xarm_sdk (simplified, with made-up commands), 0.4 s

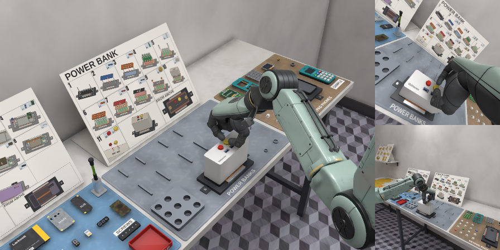R 544 -81 923, 0 1 -100, 99 17 0, 4, tips 22 38 129, 24 70 131, 8 53 76, -14 51 67. Base. Camera -53 497 1665, 62 -46 -64, -62 -79 -3
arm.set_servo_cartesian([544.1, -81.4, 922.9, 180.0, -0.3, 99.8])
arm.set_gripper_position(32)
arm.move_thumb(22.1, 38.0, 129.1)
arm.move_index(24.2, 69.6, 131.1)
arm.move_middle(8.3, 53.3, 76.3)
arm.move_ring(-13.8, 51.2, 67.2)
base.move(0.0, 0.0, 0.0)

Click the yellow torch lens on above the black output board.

arm.set_servo_cartesian([544.2, -81.4, 925.1, 180.0, -0.3, 99.7])
arm.set_gripper_position(51)
arm.move_thumb(22.1, 35.9, 129.1)
arm.move_index(24.2, 71.7, 131.1)
arm.move_middle(8.3, 53.2, 78.3)
arm.move_ring(-13.7, 50.8, 69.3)
